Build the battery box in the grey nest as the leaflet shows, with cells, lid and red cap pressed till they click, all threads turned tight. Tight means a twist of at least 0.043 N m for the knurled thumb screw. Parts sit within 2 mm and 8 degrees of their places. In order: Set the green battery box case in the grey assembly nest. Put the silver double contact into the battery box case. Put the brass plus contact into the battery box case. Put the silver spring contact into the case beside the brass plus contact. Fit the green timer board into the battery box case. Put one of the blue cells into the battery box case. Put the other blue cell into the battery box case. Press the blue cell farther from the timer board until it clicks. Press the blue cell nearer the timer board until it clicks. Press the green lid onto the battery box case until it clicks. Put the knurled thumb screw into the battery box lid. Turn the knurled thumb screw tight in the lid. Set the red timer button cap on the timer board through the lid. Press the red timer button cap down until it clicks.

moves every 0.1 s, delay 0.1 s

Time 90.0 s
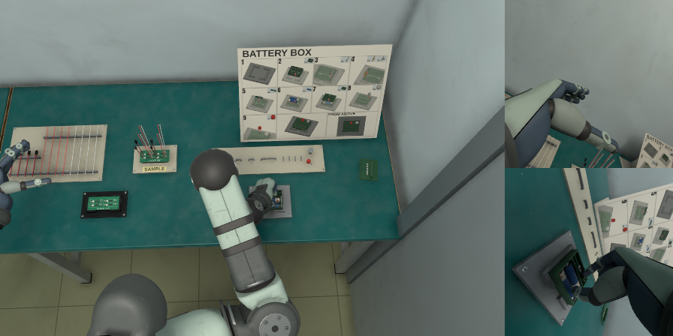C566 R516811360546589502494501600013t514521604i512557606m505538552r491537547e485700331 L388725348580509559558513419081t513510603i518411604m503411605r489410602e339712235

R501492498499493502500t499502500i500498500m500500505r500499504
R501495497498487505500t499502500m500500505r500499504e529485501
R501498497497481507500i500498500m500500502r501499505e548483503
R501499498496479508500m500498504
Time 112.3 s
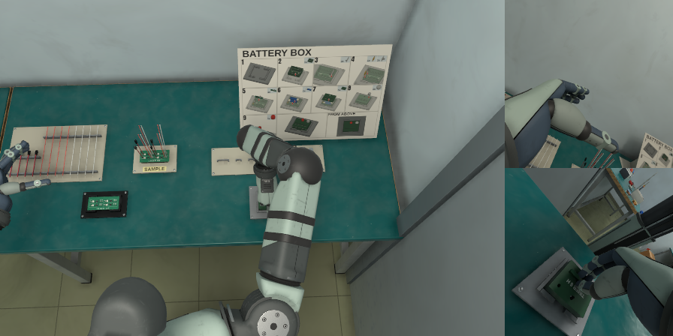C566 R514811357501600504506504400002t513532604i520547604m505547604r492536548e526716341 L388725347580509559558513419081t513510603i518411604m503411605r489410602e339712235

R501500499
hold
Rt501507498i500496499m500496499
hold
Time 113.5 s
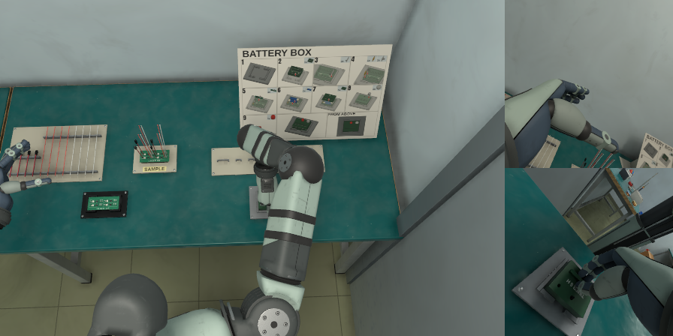C566 R514811357500600504507504400006t513530604i520549604m505549604r492536548e526715340 L388725348580509559558513419081t513510603i518411604m503411605r489410602e339712235

Rt500488500i500513501m500512501r500499504
Rt500488500i500513501m500512501r500499505
Rt500495500i500512500m500510500r500499505
Rt500500501i500509500
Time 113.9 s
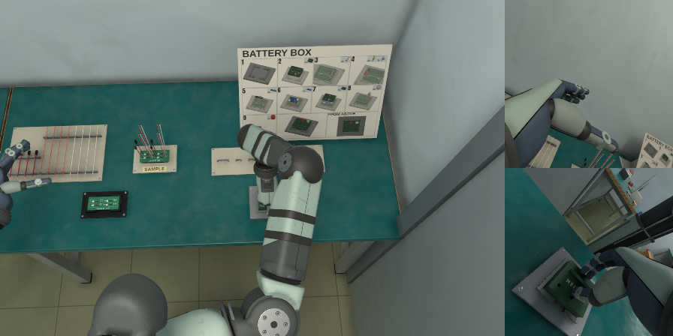C566 R514811357500600504507504400030t513519604i520563605m505560604r492534554e526715340 L388725348580509559558513419081t513510603i518411604m503411605r489410602e339712235

R501500499t500502500i500501500m501505501r500499502
R500494499t500502500i500494501m500499501r500500501
R500490499m500495501r500500501
R501490500500497500500m500494500
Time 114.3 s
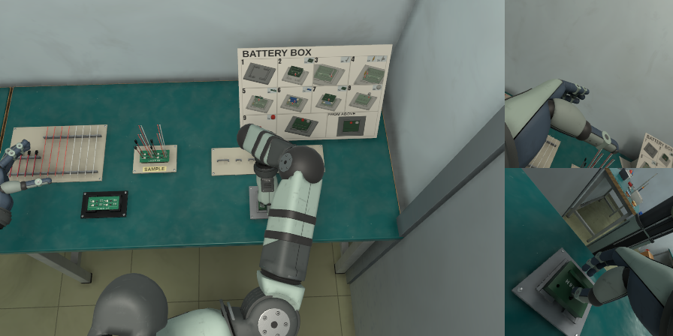C566 R514809357500600504507504400028t513520604i520560606m505562605r492534555e527714340 L388725348580509559558513419081t513510603i518411604m503411605r489410602e339712235

R501492500500493500500
R502491502500482500500
R504491504500471500500
R505492507500463500500
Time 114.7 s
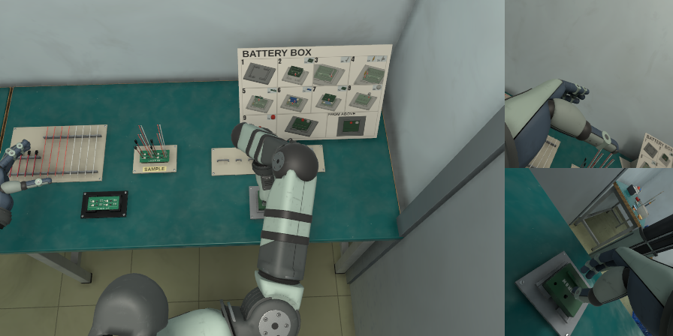C566 R515805359499600504539504408025t513521604i519558606m505558605r492534555e520710340 L388725348580509559558513419081t513510603i518411604m503411605r489410602e339712235

R508493510500458500500
R511495513499457499500
R513496516499456499500
R515496520500456500500
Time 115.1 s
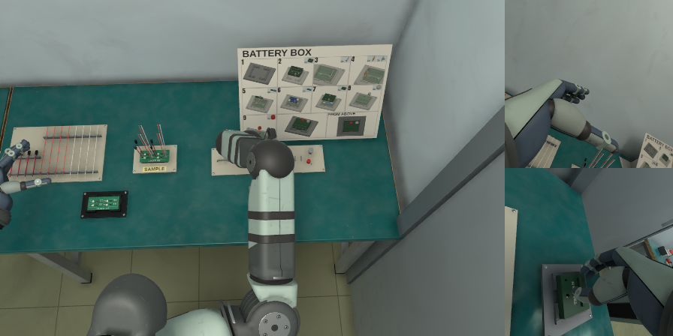C566 R520803366498600501587503451025t513521604i519558606m505558605r492534555e509704338 L388725348580509559558513419081t513510603i518411604m503411605r489410602e339712235

R517496522500457500500
R518497523500457499500
R519499524500456499500
R520499524500456500500
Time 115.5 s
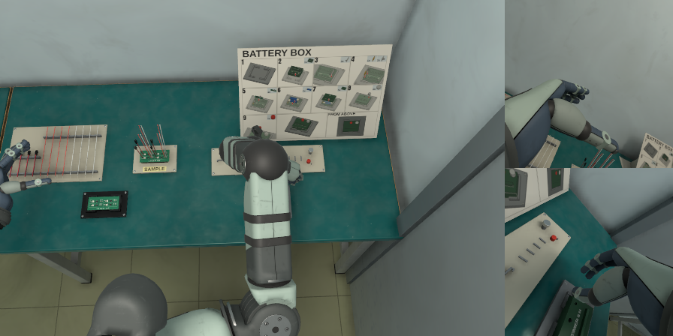C566 R526802375498600500600502506025t513521604i519558606m505558605r492534555e508698335 L388725348580509559558513419081t513510603i518411604m503411605r489410602e339712235

R520500525500456500500
R520501525500457499500
R520502524501457499500
R518502523501456500500
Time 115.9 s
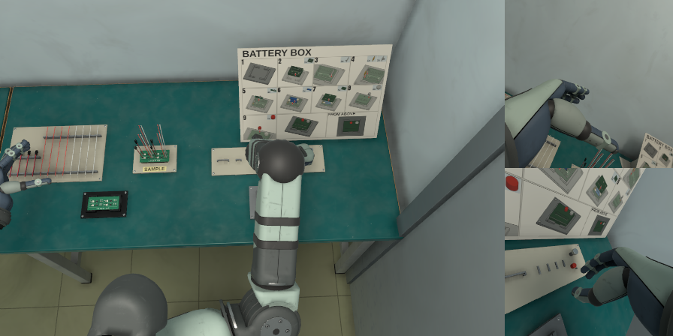C566 R534803386499600499576502565025t513521604i519558606m505558605r492534555e518695333 L388725348580509559558513419081t513510603i518411604m503411605r489410602e339712235

R517503521500456500500
R516504520500456500500
R515506517501456500500
R512506514501456500500
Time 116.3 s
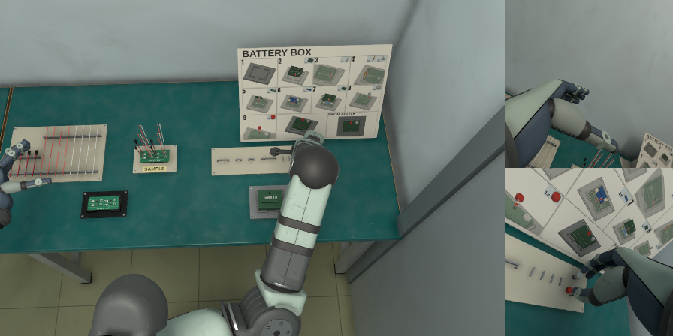C566 R542805396500600499512501599025t513521604i519558606m505558605r492534555e534698331 L388725348580509559558513419081t513510603i518411604m503411605r489410602e339712235

R509507511500456500500
R506508507500460500500
R504509504501466500500
R502507501501477500500
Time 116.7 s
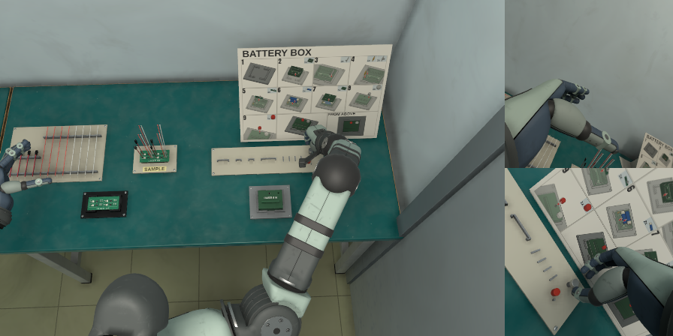C566 R544808399500600500462501593025t513521604i519558606m505558605r492534555e543709332 L389725348580509559558513419081t513510603i518411604m503411605r489410602e339712235

R500505500500489500500
R499502499500496500500
hold
hold
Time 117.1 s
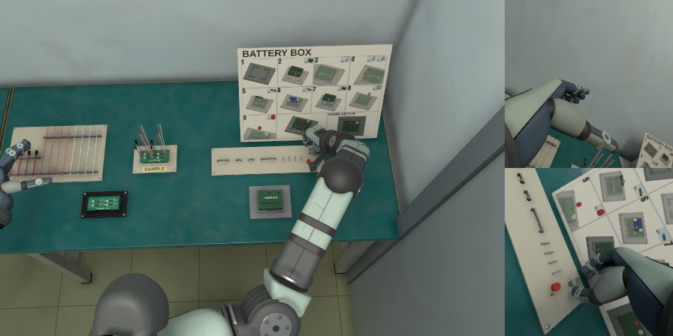C566 R544810399500600500453500588025t513521604i519558606m505558605r492534555e545712332 L388725348580509559558513419081t513510603i518411604m503411605r489410602e339712235

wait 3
R499499500
hold
R499499499
hold
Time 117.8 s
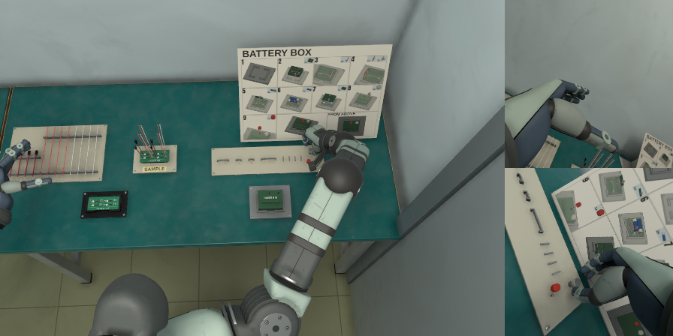C566 R544810399500600500453500588025t513521604i519558606m505558605r492534555e544712333 L388725348580509559558513419081t513510603i518411604m503411605r489410602e339712235

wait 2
R500500499
R500503499
R500506499500501501500
R500507500
R501505499
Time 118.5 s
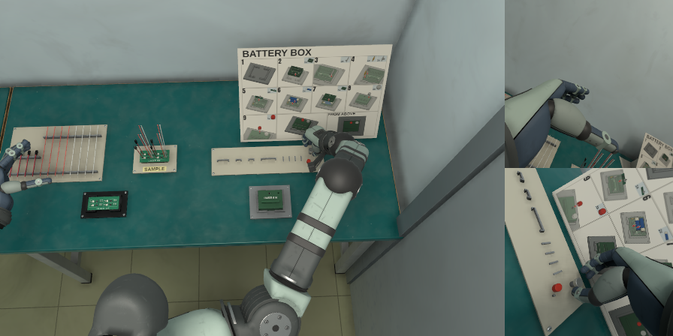C566 R544812399500600500454500589025t513521604i519558606m505558605r492534555e545714333 L388725348580509559558513419081t513510603i518411604m503411605r489410602e339712235

R500503499t500501500i500497500m500498500
Rt500504500i500493500m500495500
hold
Rt500505500i500493499m500495500
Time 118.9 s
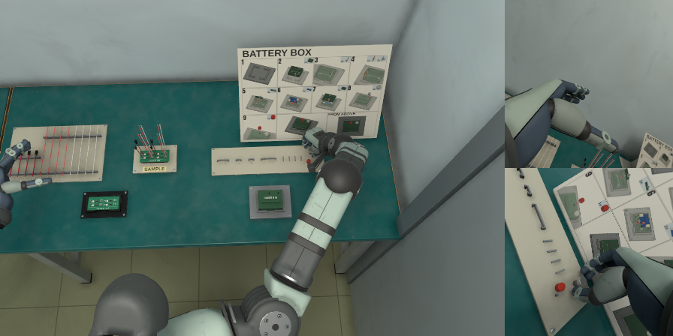C566 R544813399499600500454500589019t513522605i520554606m505555605r492534555e545715333 L389725348580509559558513419081t513510603i518411604m503411605r489410602e339712235

R500499499t500504500i500493499m500495500
Rt500504500i500494500m500495500
Rt500505500i500495500m500495500
Rt500501500i500499500m500499500
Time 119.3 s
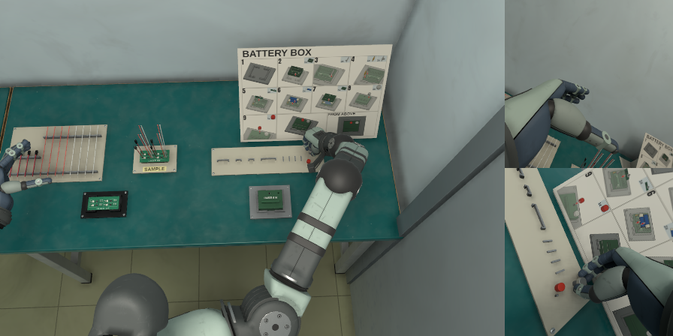C566 R544813400499600500454500589010t513526605i520547606m505550606r492534555e545715333 L388725348580509559558513419081t513510603i518411604m503411605r489410602e339712235

Rt500505498i499498498m500498498r500500499
Rt501509497i499496498m500496498r500500497
hold
R500497499t501509498
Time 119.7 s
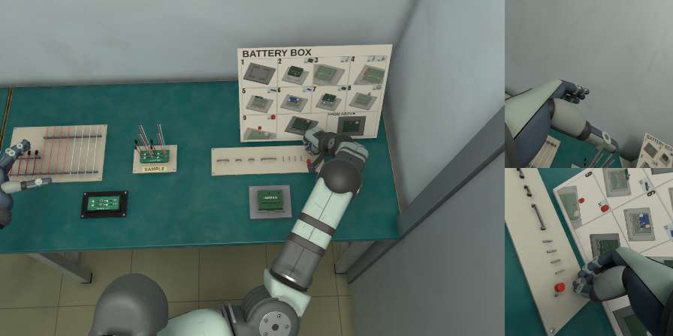C566 R544813400499600500454500589008t513527604i520547605m506550605r492534553e545715333 L388725348580509559558513419081t513510603i518411604m503411605r489410602e339712235

R500494499m499495498r500500498
R500491499r500500498
R500489499501499500500r500500498
R499489498501496500500
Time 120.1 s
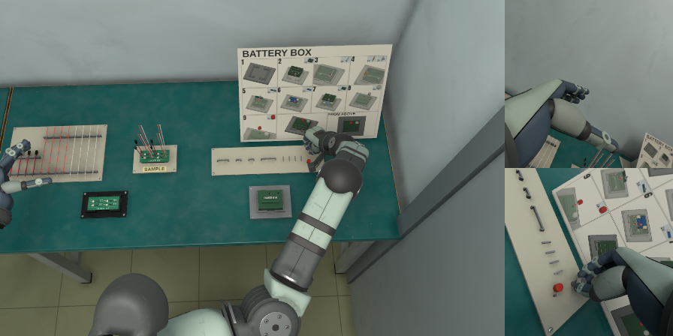C566 R544811400500600500454500589008t513528605i520547605m505549605r492534551e545713333 L389725348580509559558513419081t513510603i518411604m503411605r489410602e339712235

R498491496500491500500r500500498
R495489492499480500500
R491487487499470500500
R485487479500463500500r500501498
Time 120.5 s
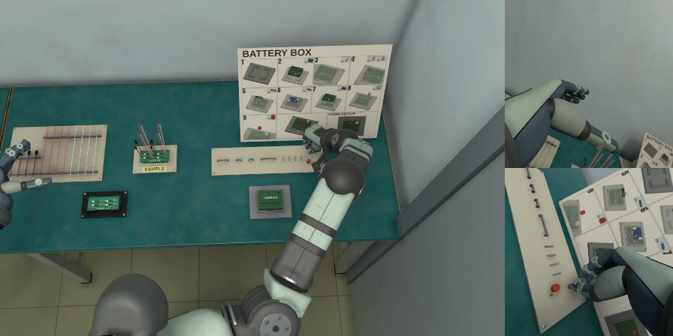C566 R542806397500600500431500572007t513528605i520547605m505549605r492534549e546713332 L388725348580509559558513419081t513510603i518411604m503411605r489410602e339712235

R480489472500460500500
R476492466500459500500
R474494463500458500500
R473497461499459500500t500508498r500501499
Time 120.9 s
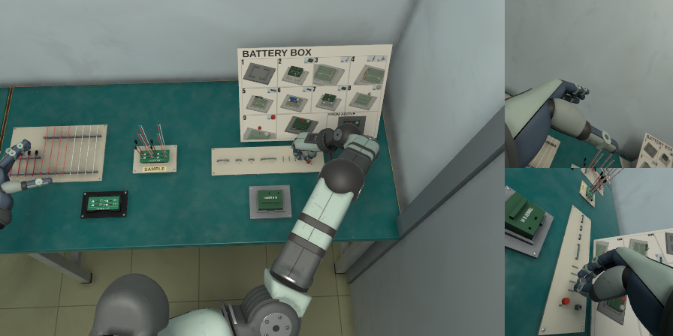C566 R534802385500600501404500526007t513528605i520547605m505549605r492535547e543712333 L389725348580509559558513419081t513510603i518411604m503411605r489410602e339712235

R473499462499459500500
R476501466499459500500
R479503471499459500500
R484505478499463500500
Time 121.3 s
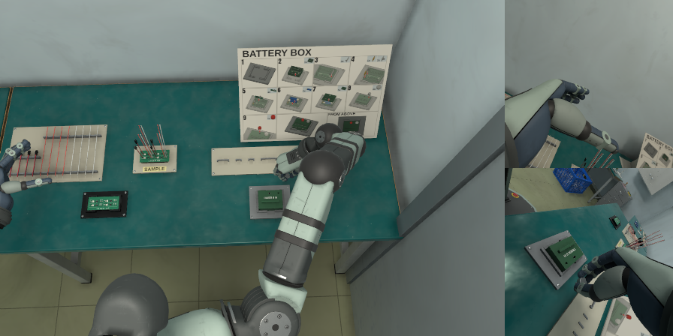C566 R523803370500600500406500465007t513528605i520547605m505549605r492536547e531712338 L388725348580509559558513419081t513510603i518411604m503411605r489410602e339712235

R490506485500468500500e482505507
R495505492500479500500e490503503
R498503496500489500500
R500502498500496500500
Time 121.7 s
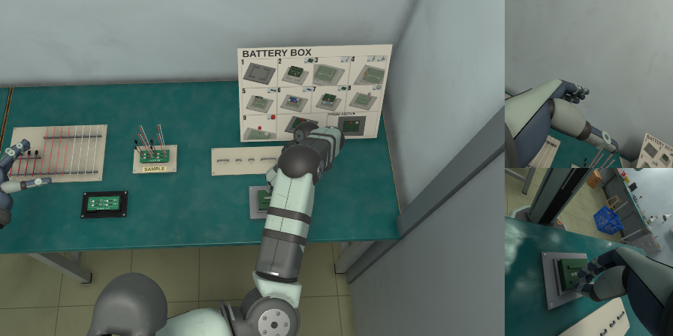C566 R519805365500600500428500431007t513528605i520547605m505549605r492536547e525713340 L388725348580509559558513419081t513510603i518411604m503411605r489410602e339712235

hold
hold
hold
R500501498
R501503497500501501500
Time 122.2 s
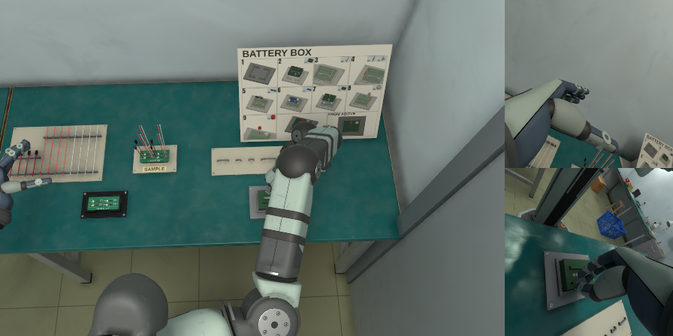C566 R519806365500600500429500429007t513528605i520547605m505549605r492536547e525714340 L388725348580509559558513419081t513510603i518411604m503411605r489410602e339712235

R501503498
R501503499501500501500
hold
R500500498
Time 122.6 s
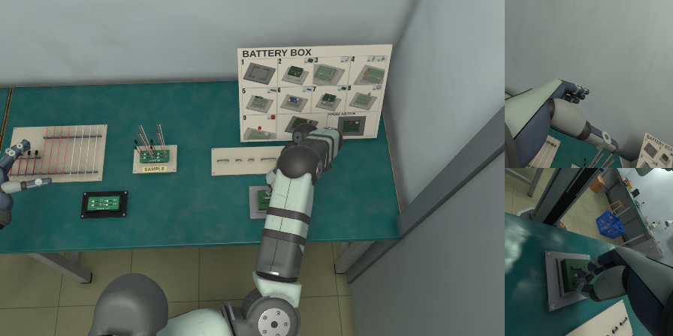C566 R519807364499600501429500430007t513528605i520547605m505549605r492536547e525715340 L388725348580509559558513419081t513510603i518411604m503411605r489410602e339712235

hold
hold
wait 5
R501501498
R501502498500501500500
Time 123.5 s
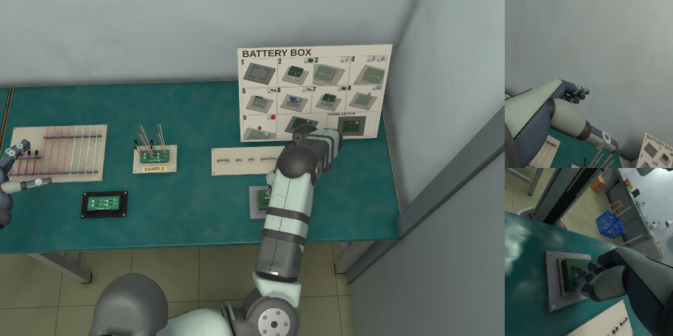C566 R519807364499600501429500430007t513528605i520547605m505549605r492536547e525715341 L388725348580509559558513419081t513510603i518411604m503411605r489410602e339712235

R501503498
R500504499
R500504499
R500503499
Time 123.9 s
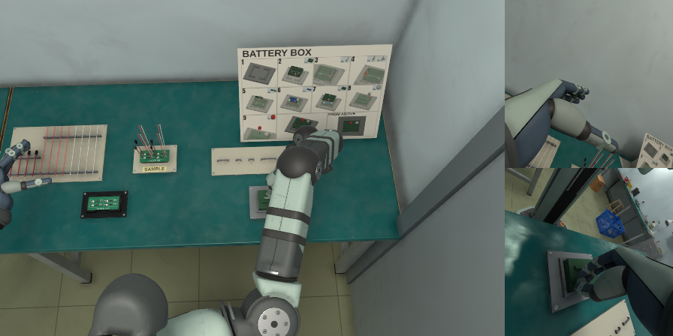C566 R520809364499600500428500430007t513528605i520547605m505549605r492536547e525716341 L388725348580509559558513419081t513510603i518411604m503411605r489410602e339712235

hold
R500500499
Rt499508497
hold
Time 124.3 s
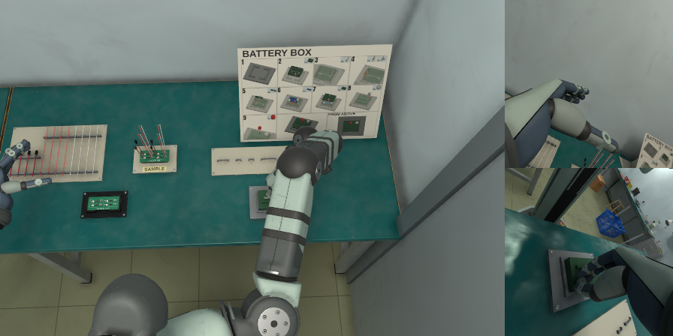C566 R520810364499600501428500430007t513528605i520547605m505549605r492536547e525717341 L388725348580509559558513419081t513510603i518411604m503411605r489410602e339712235

R500500499500502500500t499509497i499496499
R500500499500511500500i499495498
R500500500500523500500
R500501499500537500500t501509497m500494497
R500500499500547501500
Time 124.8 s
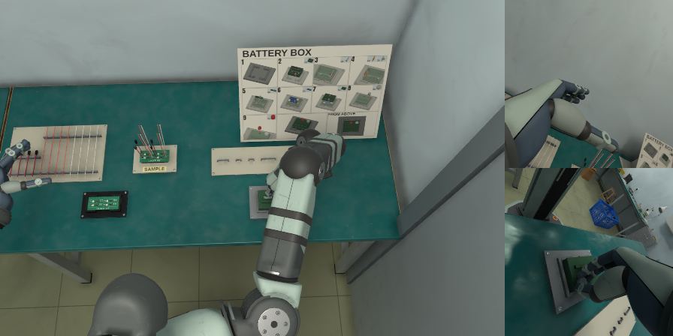C566 R519810364499600500409499458007t512528604i520546605m505549605r492536547e529713339 L388725348580509559558513419081t513510603i518411604m503411605r489410602e339712235

R500500499500552501500
R501501499500553500500
R501500499500554500500
R501500499500553500500
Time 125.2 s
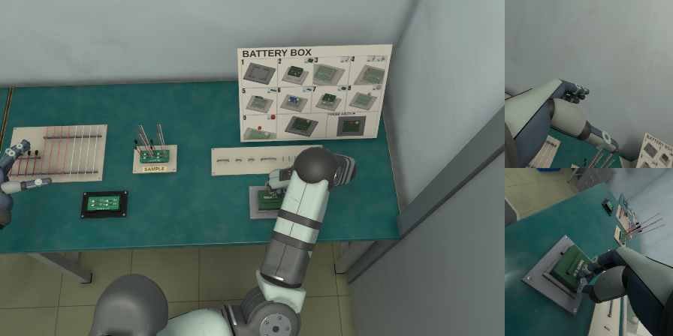C566 R519810364499600500406499535007t512528604i520546605m505549605r492536547e534703333 L388725348580509559558513419081t513510603i518411604m503411605r489410602e339712235

R500500499500553500500
R500500499500553500500
R501500499500549500500
R501500499500546500500
